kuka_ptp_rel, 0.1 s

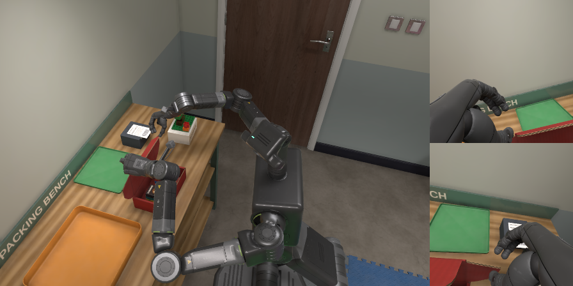R joints 90 63 -67 105 63 -78 76, 592 -312 219, 17 31 -93, 87 -49 -1, 26, tips 15 26 124, 24 67 125, 6 67 125, -10 40 66, -22 39 60. L joints 86 23 -58 107 36 -77 77, 595 -27 311, 37 -46 -81, -91 -1 -41, 26, tips 15 -27 124, 24 -68 125, 6 -68 125, -10 -40 66, -22 -39 59. Torso joints 254. Base. Camera 170 804 1311, 9 -70 -70, -99 -15 2

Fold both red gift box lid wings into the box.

R: GRIP(26.3)
L: PTP_REL {A1 0.00, A2 -0.04, A3 0.08, A4 -2.59, A5 1.91, A6 -1.16, A7 -0.57}
L: GRIP(25.8)
